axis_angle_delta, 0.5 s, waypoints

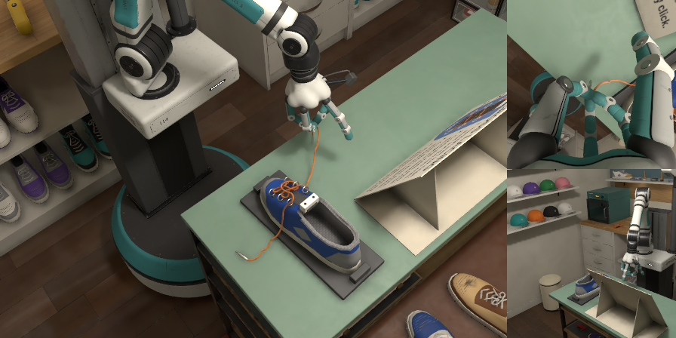R 492 179 99, 19 0 -98, -6 -100 -1, 0, tips 0 -6 135, 89 -29 145, 5 4 136, -6 4 137, -98 -32 141. Base. Camera 1087 -420 1114, -48 33 -81, 66 75 -8

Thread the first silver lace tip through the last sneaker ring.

position: 0.0 0.2 -2.5; rotation: 0.03 0.84 -0.55 2.9; thumb: 0.0 1.1 -1.0; index: 0.0 0.0 0.0; middle: -0.8 -0.7 -0.8; ring: 0.9 -0.8 -0.8; little: -0.3 -0.1 -0.2
base: 0.0 0.0 0.0
